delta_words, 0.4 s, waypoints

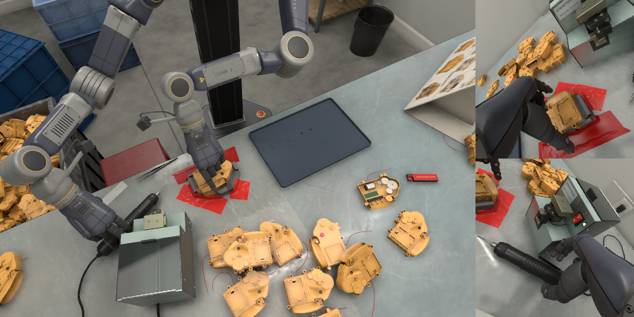R -327 678 227, 2 100 5, 80 2 -60, 54, tips 15 13 124, 23 82 125, 6 82 126, -10 40 66, -22 39 60. L -116 679 367, 2 100 1, -45 0 89, 70, tips 16 12 123, 15 -103 124, 6 -43 74, -10 -40 66, -22 -39 59. Base. Camera 738, -4 86 51, 100 4 0

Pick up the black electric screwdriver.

R right 5 down 35 near 4 tipnear 3 ccw 1 tipleft 1 open 2t500499500i500501500m500500500r500500499l501500500 L right 0t500500500i500498500m500500500r500500500l500500500 B500500500
